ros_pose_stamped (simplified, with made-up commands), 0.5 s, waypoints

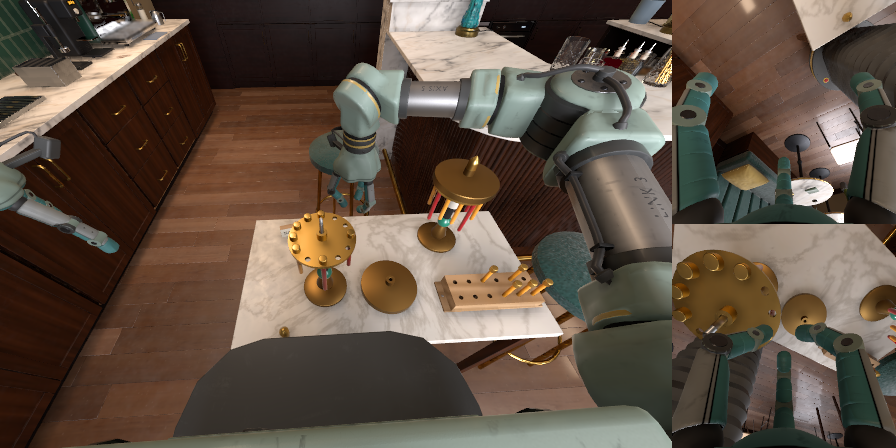R 517 -70 347, 1 0 -100, 2 -100 0, 29, tips 0 -23 147, 20 11 146, -20 11 146. L 334 399 460, 0 0 -100, 0 -100 0, 142, tips 0 82 147, 71 -41 147, -71 -41 147. Base. Camera 103 -3 760, 64 -4 -76, -6 -100 0
right_pose: {position: {x: 0.5167, y: -0.0701, z: 0.3469}, orientation: {x: -1.000, y: -0.009, z: -0.005, w: 0.000}}
right_gripper: {position: 0.0294}
right_thumb: {thumb_x: 0.0000, thumb_y: -0.0227, thumb_z: 0.1465}
right_index: {index_x: 0.0197, index_y: 0.0114, index_z: 0.1462}
right_middle: {middle_x: -0.0196, middle_y: 0.0114, middle_z: 0.1461}
left_pose: {position: {x: 0.3341, y: 0.3992, z: 0.4602}, orientation: {x: 1.000, y: 0.000, z: -0.001, w: 0.000}}
left_gripper: {position: 0.1421}
left_thumb: {thumb_x: 0.0000, thumb_y: 0.0820, thumb_z: 0.1466}
left_index: {index_x: 0.0711, index_y: -0.0410, index_z: 0.1465}
left_middle: {middle_x: -0.0711, middle_y: -0.0410, middle_z: 0.1465}
base: {forward: 0.0000, left: 0.0000, turn_left: 0.000}

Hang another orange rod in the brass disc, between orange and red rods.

right_pose: {position: {x: 0.4798, y: -0.2772, z: 0.2906}, orientation: {x: -0.999, y: -0.044, z: -0.002, w: -0.001}}
right_thumb: {thumb_x: 0.0000, thumb_y: -0.0228, thumb_z: 0.1465}
right_index: {index_x: 0.0198, index_y: 0.0116, index_z: 0.1462}
right_middle: {middle_x: -0.0196, middle_y: 0.0115, middle_z: 0.1461}
left_pose: {position: {x: 0.3339, y: 0.4000, z: 0.4601}, orientation: {x: 1.000, y: 0.000, z: 0.000, w: 0.000}}
base: {forward: 0.0000, left: 0.0001, turn_left: 0.000}
